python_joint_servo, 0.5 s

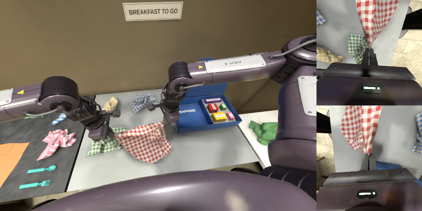R joints 106 36 -109 119 -70 9 69, 394 -86 183, -2 10 -99, 97 25 1, 3. L joints 108 58 -109 131 -75 7 73, 360 181 191, 0 -11 -99, -100 0 0, 2. Torso joints 766. Base. Head -8 52. Camera 130 -10 670, 61 -9 -79, -14 -99 0
right.servo_j([1.857, 0.621, -1.895, 2.073, -1.221, 0.160, 1.197])
right.gripper.move(0.003)
left.servo_j([1.892, 1.012, -1.901, 2.295, -1.315, 0.118, 1.271])
left.gripper.move(0.002)
torso.move(0.766)
base.move(0.000, 0.000, 0.000)
head.move(-0.139, 0.906)

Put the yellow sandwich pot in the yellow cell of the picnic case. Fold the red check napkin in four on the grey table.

right.servo_j([2.044, 0.831, -1.856, 2.143, -1.248, 0.380, 1.232])
right.gripper.move(0.000)
left.servo_j([2.128, 0.969, -1.934, 2.182, -1.266, 0.388, 1.241])
left.gripper.move(0.000)
torso.move(0.767)
